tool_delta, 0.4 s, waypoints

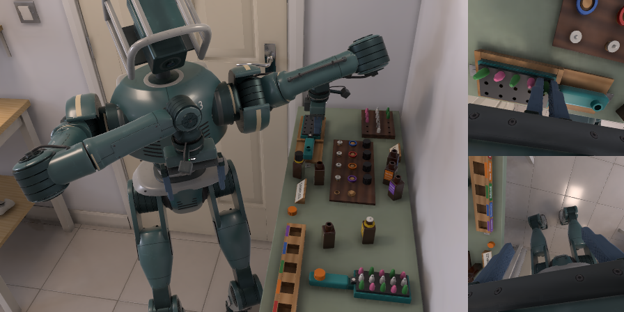R -141 710 799, 0 100 0, -97 0 -23, 110. L 215 902 1284, 0 100 1, -21 1 -98, 10. Base. Camera 952, -5 61 79, 100 7 0

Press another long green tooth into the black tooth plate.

R500500500 L500500515500500500496 B500500500
